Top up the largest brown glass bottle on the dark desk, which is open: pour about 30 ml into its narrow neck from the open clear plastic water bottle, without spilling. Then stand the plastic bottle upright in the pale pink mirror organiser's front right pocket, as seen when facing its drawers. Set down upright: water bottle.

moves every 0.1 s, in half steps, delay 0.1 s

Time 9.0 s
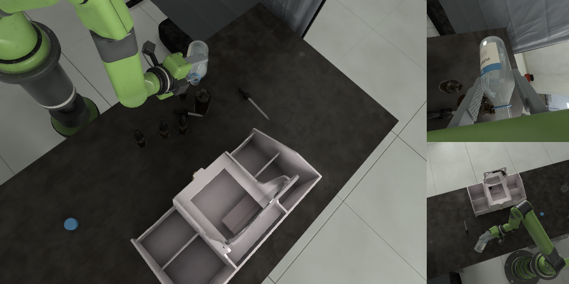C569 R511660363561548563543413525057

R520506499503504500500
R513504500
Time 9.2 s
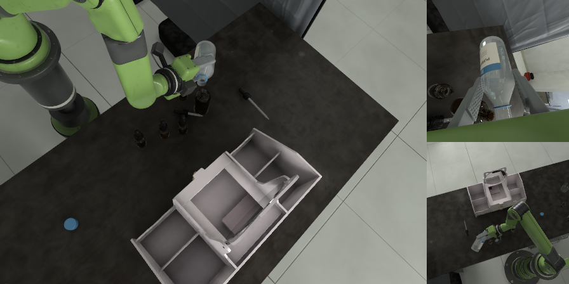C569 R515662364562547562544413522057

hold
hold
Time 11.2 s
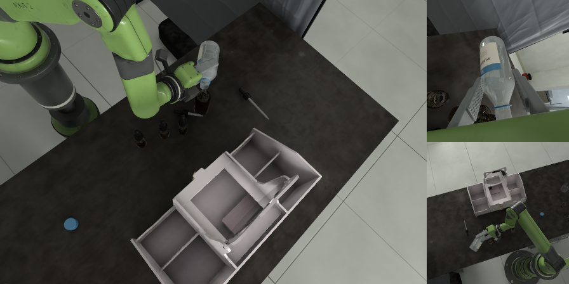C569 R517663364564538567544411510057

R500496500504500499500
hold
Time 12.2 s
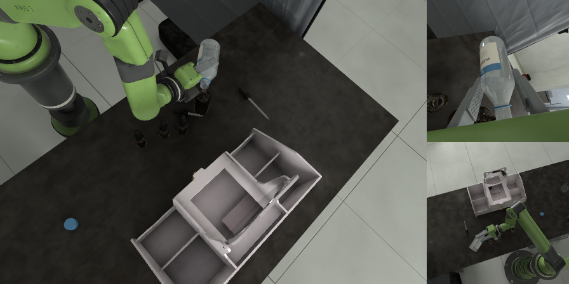C569 R517663365564535568543410506057

hold
hold
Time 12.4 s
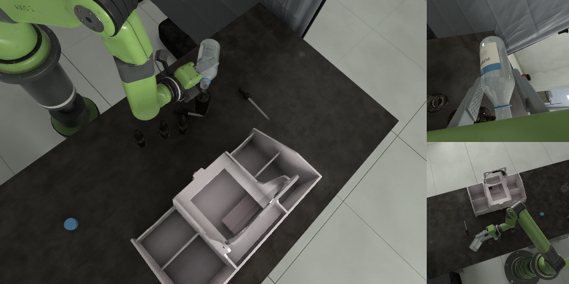C569 R517663365564535568543410506057

hold
hold
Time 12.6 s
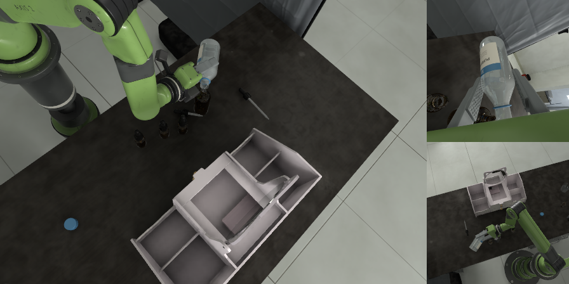C569 R517663365564535568543410506057

R500498500503500500500
hold
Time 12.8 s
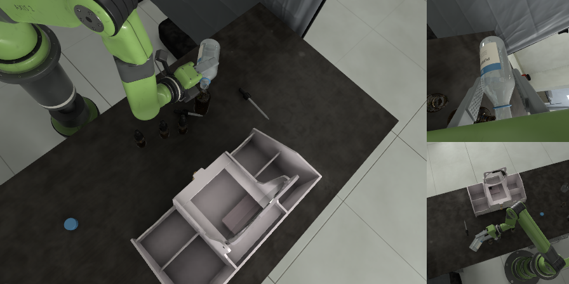C569 R517663365564535568543410506057

hold
hold
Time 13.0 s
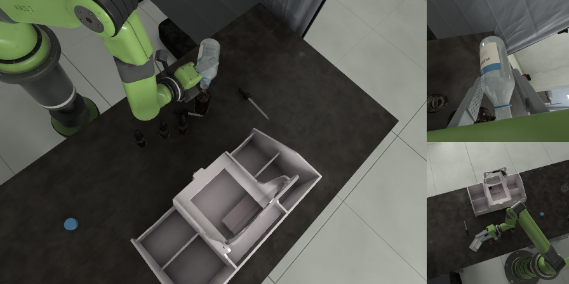C569 R517663365564535569543410505057

hold
hold
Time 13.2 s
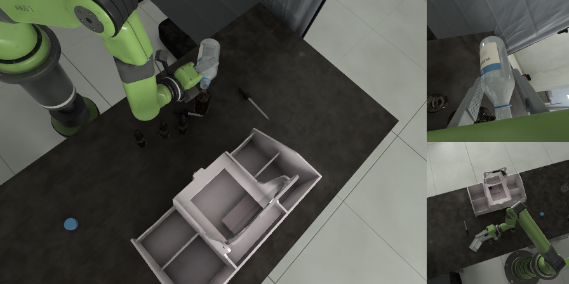C569 R517663365564535569543410505057

hold
hold
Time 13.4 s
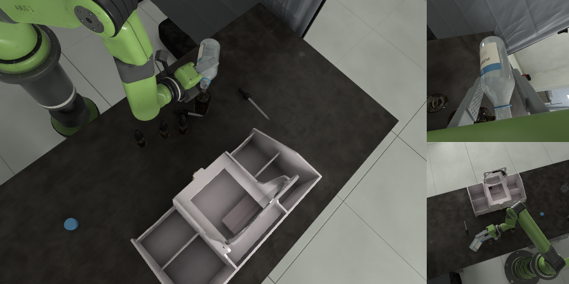C569 R517663365564535569543410505057

hold
R500498500
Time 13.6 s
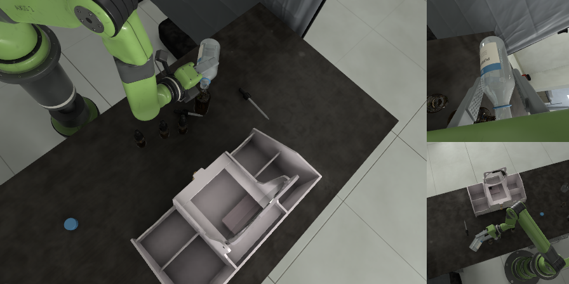C569 R517663365564535569543410505057

R500498500502500499500
hold
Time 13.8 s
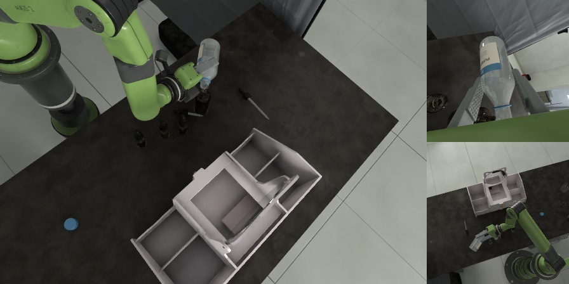C569 R517662365564535569543410505057

hold
hold
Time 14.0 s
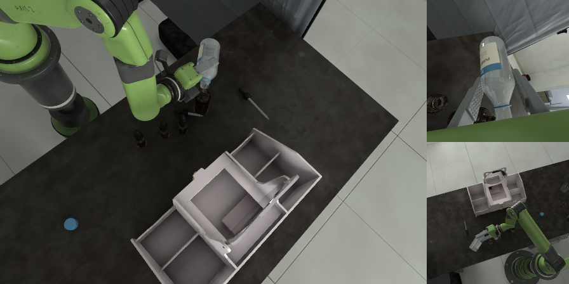C569 R517662365564534569543410505057

hold
hold
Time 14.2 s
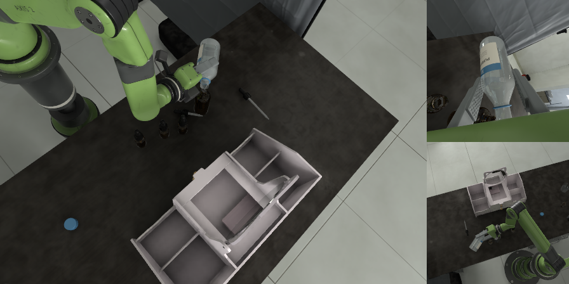C569 R517662365564534569543410505057

R500498500
hold
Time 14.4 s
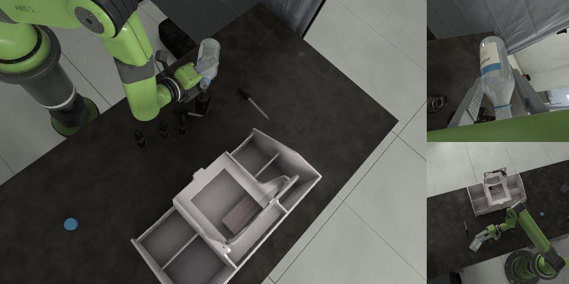C569 R517662365564534569543410505057

R500498500503500500500
hold
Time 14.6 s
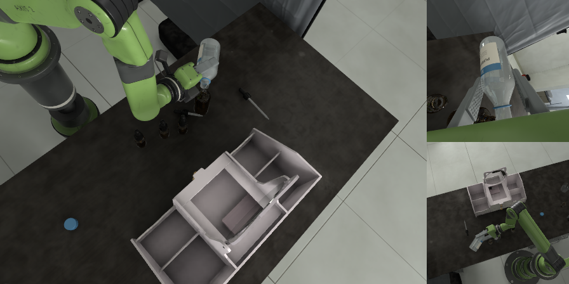C569 R517662365564534569543410505057

hold
hold
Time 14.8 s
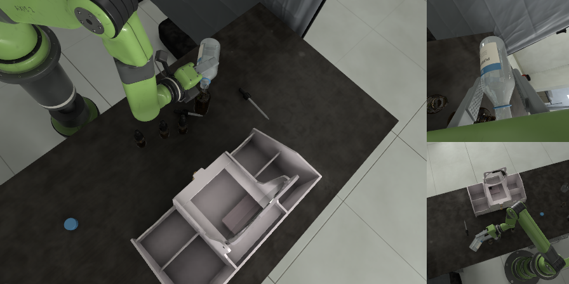C569 R517662365564534569543410504057

hold
hold
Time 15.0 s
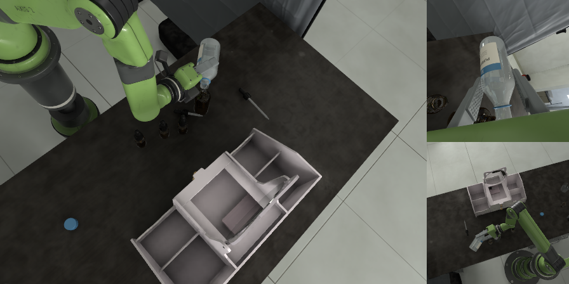C569 R517662365564534569543410504057

hold
hold
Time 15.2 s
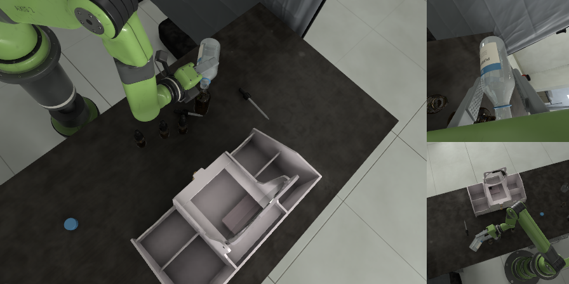C569 R517662365564534569543410504057

hold
R500498500
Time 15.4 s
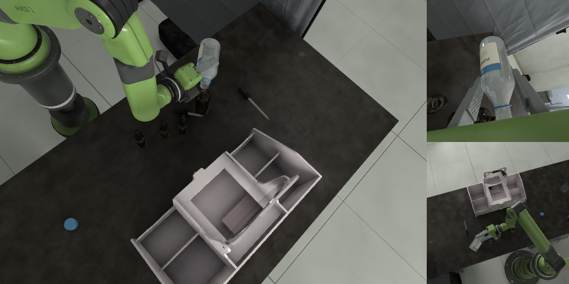C569 R517662365564534569543410504057

R500498500502500499500
hold
